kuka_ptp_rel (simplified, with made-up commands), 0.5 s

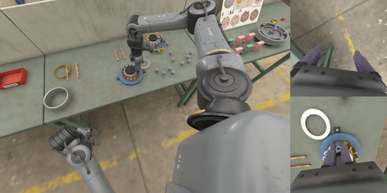R joints 70 83 -87 90 -73 -2 58, 381 -573 75, 0 0 -100, -63 78 0, 18. L joints 22 -10 -36 90 12 -115 26, 462 -35 85, 0 0 -100, 0 100 0, 94. Torso joints 447. Base. Head -73 64. Camera 178 -59 739, 12 -42 -90, -96 -29 0

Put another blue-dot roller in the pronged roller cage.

R: PTP_REL {A1 -0.53, A2 -0.34, A3 -0.28, A4 -0.46, A5 0.75, A6 -0.02, A7 -0.13}
R: GRIP(36.4)
